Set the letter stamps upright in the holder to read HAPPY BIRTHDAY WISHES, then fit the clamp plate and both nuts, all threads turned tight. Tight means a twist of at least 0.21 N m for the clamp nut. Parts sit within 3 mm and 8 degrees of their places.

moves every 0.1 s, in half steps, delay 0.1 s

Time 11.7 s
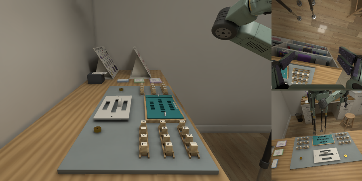C517 R624524348500600500518500402120e590489427

hold
B504499500
B513495500
B527490500
B540486500
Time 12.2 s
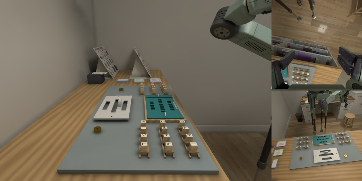C517 R621523348500600500518500402120e588489428

B550482501
B557479501
B560478501
B560478500
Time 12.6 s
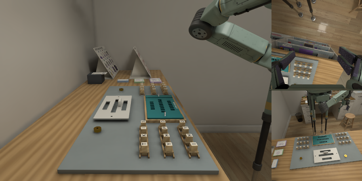C517 R598524352500600500519500402120e568489431

B556480501
B549482501
B541485501
B528490500
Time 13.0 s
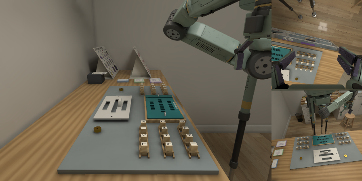C517 R574524355500600500519500402120e543489435

B515495500
hold
hold
hold
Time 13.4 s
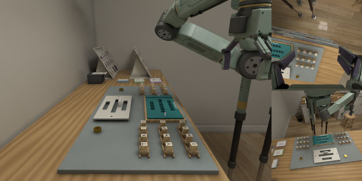C517 R569524356500600500519500402120e535489436

hold
hold
hold
R494500501500510500460
R485504504500526500460
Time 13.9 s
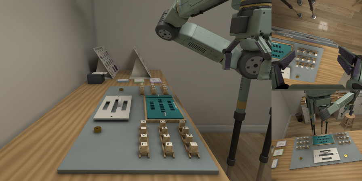C517 R569524356500600500519500402120e535489436

R466522509500558500460
R449542514500588500460
R436564518500608500460e510510550
R434576517500614500460e499528542
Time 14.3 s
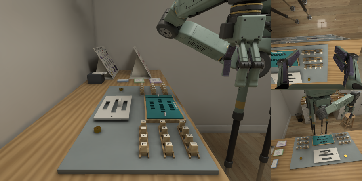C517 R562528358500600500480500402097e538487442

R435584515500616500460e493540539
R434586517500618502460e500528536
R438584516500612502460e493544529
R443576515500600502467e494538523
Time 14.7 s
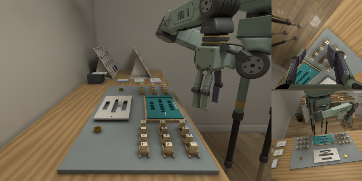C517 R549545361501600500414501449061e537493450

R458560509500574502500
R475536506500544502500
R491514503498518502500
hold
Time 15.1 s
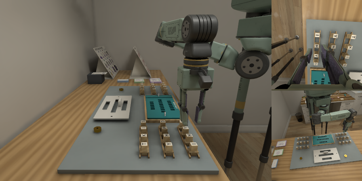C517 R540558364500600501400500501028e537498454

R500500500500500500500
hold
hold
R500504498
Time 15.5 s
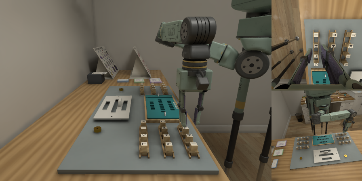C517 R539558364500600500400500503028e537498454

R500510498
R502524498
R504536499
R504544499
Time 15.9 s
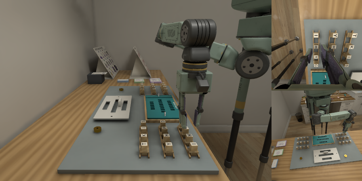C517 R539560364500600500400500503028e536499454

R502542498
R502536500
R500530500
R500518500
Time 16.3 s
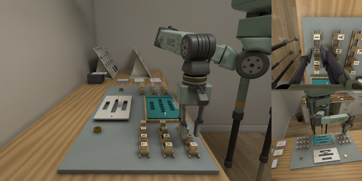C517 R540569363500600500400500503028e535503453

hold
hold
R498500500500500500486
hold
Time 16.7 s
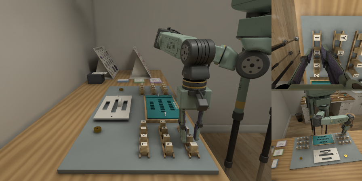C517 R540571363500600500400500503028e535504453

R500500500
hold
hold
hold
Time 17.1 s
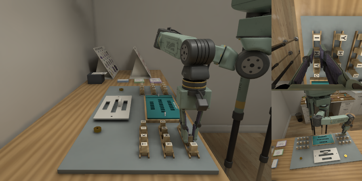C517 R540571363500600500400500503017e535504453

R500490500500500500495
R500476502
R497452508
R493436519
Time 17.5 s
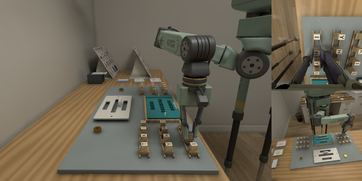C517 R540568364500600500400500503017e535503454

R484440546
R476462573
R468484592500500498500
R465494602
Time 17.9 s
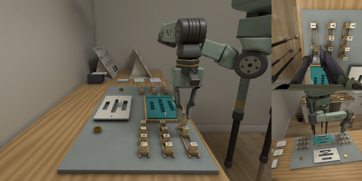C517 R536558375500600500400500503017e541499463

R465500602500500498500
R464500604501500496500
R464502604
R464500604
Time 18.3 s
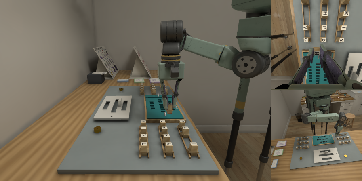C517 R529557396502600499400502503017e553504481

R464500604502500498500
R465500602
R466502594502500498500
R472506582
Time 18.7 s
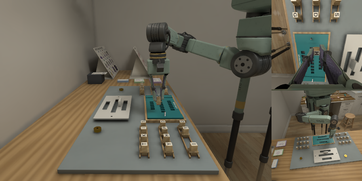C517 R522558417504600499400504503017e565509493

R481524554
R490542525
R497544508
R500530502
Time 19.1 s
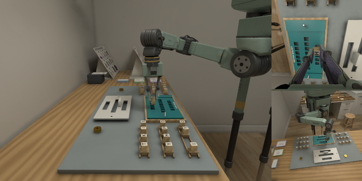C517 R518563427504600500400504503017e571513497

R500516500
hold
hold
hold
hold
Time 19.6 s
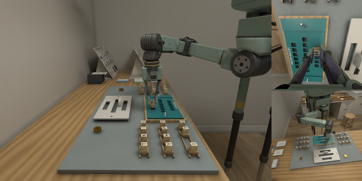C517 R518566427504600500400504503017e571515498

R500504500e498510500
R500508498
R500510498
R500510500
R500510500
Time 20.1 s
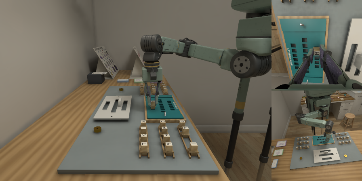C517 R518568427504600500400504503017e571516498

R500510500
R500512500
R500510500
R500508500
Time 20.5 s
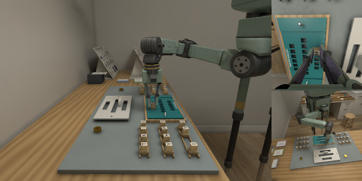C517 R518570427504600500400504503017e571517498

R500506500
hold
hold
R500502500500500500511
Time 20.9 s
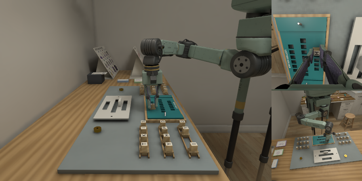C517 R518571427504600500400504503017e571518498

hold
hold
hold
R500496500
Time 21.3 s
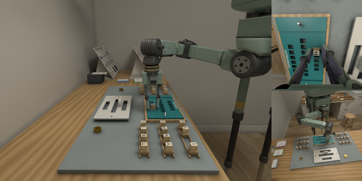C517 R518571427504600500400504503028e571518498

R500488500
R501478504
R502470525
R504466547
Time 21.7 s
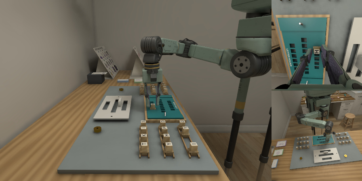C517 R518568428504600500400504503028e571517498

R509476577
R512490595e580484534
R511500601e586476531
R513500606500500502500e587486527
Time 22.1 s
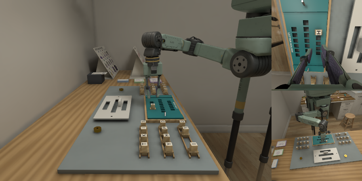C517 R520564444503600500400503503028e583515503

R513500606e579506523
R511500605501500504500
R511500605
R513500606502500502500
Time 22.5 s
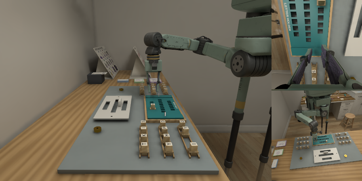C517 R523564466501600499400501503028e599514508

R512500608
R513500606
R512500597
R511502591
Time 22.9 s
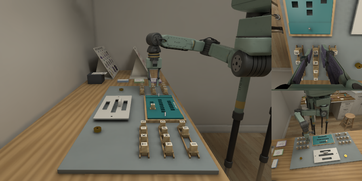C517 R525564488501600499400501503028e611516510

R507506564
R506506539
R502504514
hold
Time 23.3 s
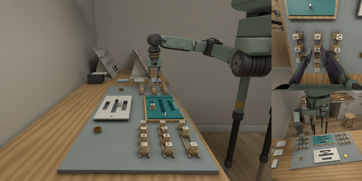C517 R527565500501600499400501503028e615518510

hold
hold
R498508500
R498516500500500502500
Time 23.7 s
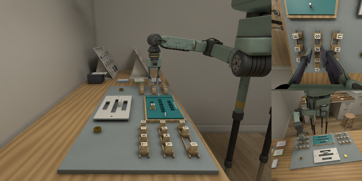C517 R527565500501600500400501503028e616518510

R496528499
R498532500
R498522500
R500510500
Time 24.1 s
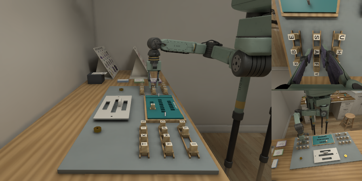C517 R527571500500600500400500503028e616520510

R500502500
R500500500500500500486
R500500500
hold
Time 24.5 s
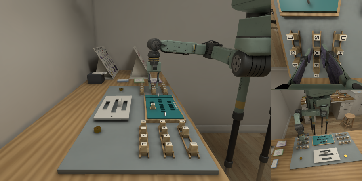C517 R527571500500600500400500503026e616521510

hold
hold
R500500500500500500495
hold
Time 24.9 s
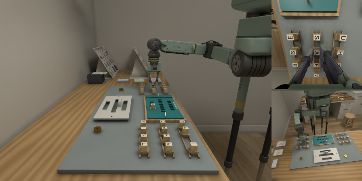C517 R527571500500600500400500503017e616521510

hold
R500490500
R500476498
R499452492
R497436481e491452494
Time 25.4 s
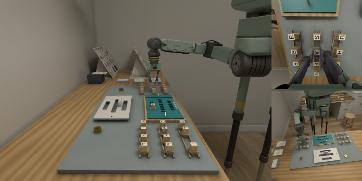C517 R527569500500600500400500503017e616520510

R494442452e489434490
R491460421
R488482403500500498500
R487494394
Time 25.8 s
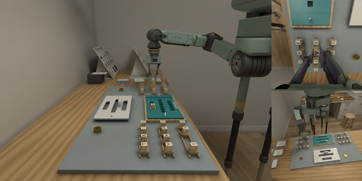C517 R525558491500600500400500503017e613509508

R488500392498500498500
R486500390498500498500
R486500390498500498500
R486502390498500498500
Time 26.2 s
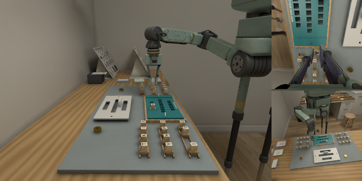C517 R523557468501600501400501503017e603506507

R486500390498500498500
R488500392
R488502401
R491506411498500498500
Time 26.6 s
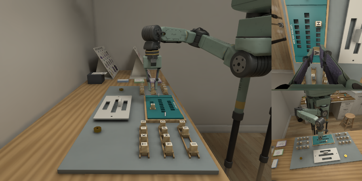C517 R520557446503600500400503503017e588502502

R493524444
R496540473
R497542493
R498530500500500502500
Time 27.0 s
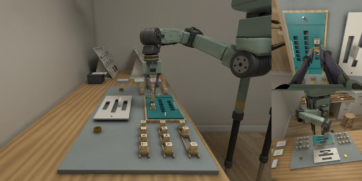C517 R518562433504600500400504503017e578502498

R500516500
R502506500
hold
hold
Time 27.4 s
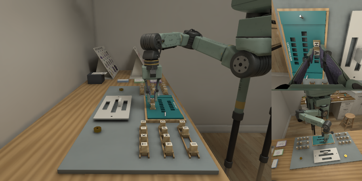C517 R518566432503600500400503503017e578504499

hold
R500502500
R500506500
R500510500
R500510500
R500510500
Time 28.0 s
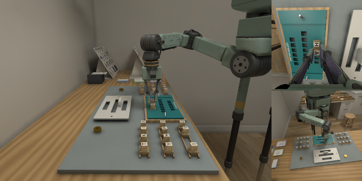C517 R518567433504600500400504503017e578505499

R500510500
R500510500
R500510500
R500510500
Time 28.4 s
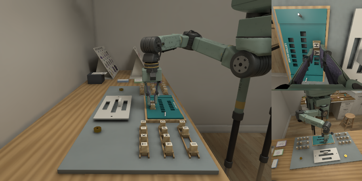C517 R518569432504600500400504503017e577506499

R500508500
hold
hold
R500502500500500500511
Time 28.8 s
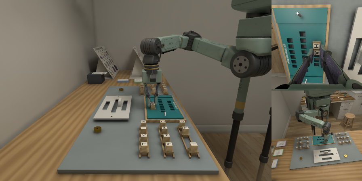C517 R518571432503600500400503503017e577506499

hold
hold
hold
R500494500
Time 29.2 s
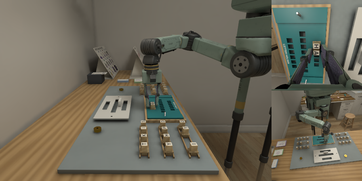C517 R518571432503600500400503503029e577506499

R500484500
R500474486
R502466462
R506470430
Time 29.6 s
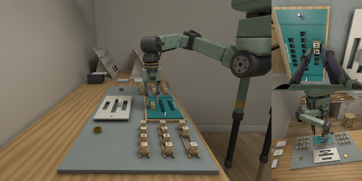C517 R518568432503600500400503503028e577505499

R508484404500500502500
R511496388
R510500382499500504500
R510500380
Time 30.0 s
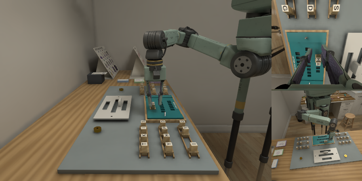C517 R520564414503600500400503503028e566501491

R510500380499500504500
R509500386
R508502392
R507504410
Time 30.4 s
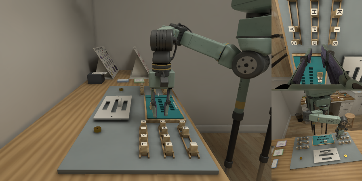C517 R522564389500600501400500503028e550497474

R506506442
R503504472
hold
R500500498
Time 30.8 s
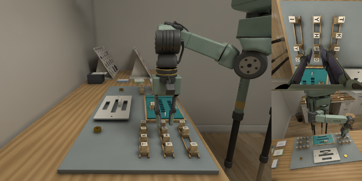C517 R523565375500600500400500503028e542496463

hold
hold
R500508500
R500516500
R500528500
